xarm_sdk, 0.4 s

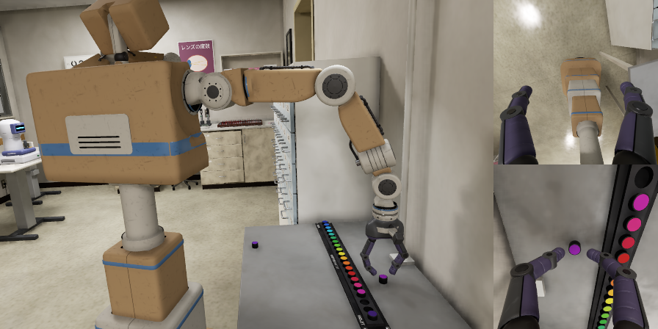R 36 -695 38, 1 0 -100, -26 97 0, 32, tips 0 -24 146, 0 24 147. L 407 48 330, 0 0 -100, 0 -100 0, 126, tips 0 75 146, 0 -74 147. Base. Camera -816 -608 523, 93 29 -22, 29 -96 -6
right.set_servo_cartesian([35.9, -695.1, 38.4, 180.0, 0.4, -164.8])
right.set_gripper_position(214)
right.move_thumb(0.0, -24.3, 146.0)
right.move_index(0.0, 24.0, 146.7)
left.set_servo_cartesian([406.8, 48.2, 330.2, -179.9, 0.1, 0.0])
left.set_gripper_position(850)
left.move_thumb(0.0, 74.6, 146.0)
left.move_index(0.0, -74.1, 146.5)
base.move(0.0, 0.0, 0.0)

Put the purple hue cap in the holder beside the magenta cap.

right.set_servo_cartesian([36.8, -696.0, 21.7, 180.0, 0.3, -164.8])
right.set_gripper_position(215)
right.move_thumb(0.0, -24.3, 145.9)
right.move_index(0.0, 24.7, 146.6)
left.set_servo_cartesian([406.8, 47.8, 330.2, -179.8, 0.2, 0.0])
